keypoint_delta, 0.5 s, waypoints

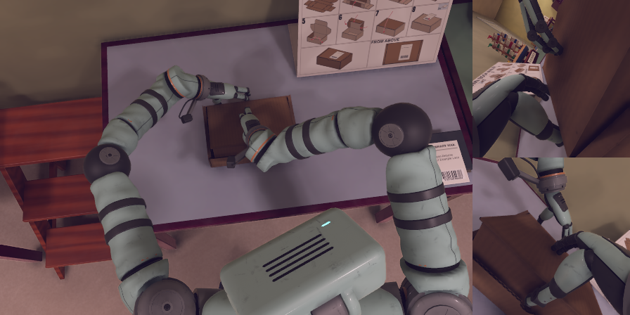R -2 976 382, -6 100 6, -19 -7 98, 81, tips 12 -6 104, 17 87 104, 2 89 104. L -42 1019 499, 24 96 16, -96 26 -9, 67, tips 13 1 105, 18 -79 105, 4 -79 105. Base. Camera 1084, -3 95 31, 100 3 0

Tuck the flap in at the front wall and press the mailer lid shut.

R496513519511475452510519440t500494499i501504500m501504500 L500501500496500501504498501t500500500i500499499m500500500 B500500500
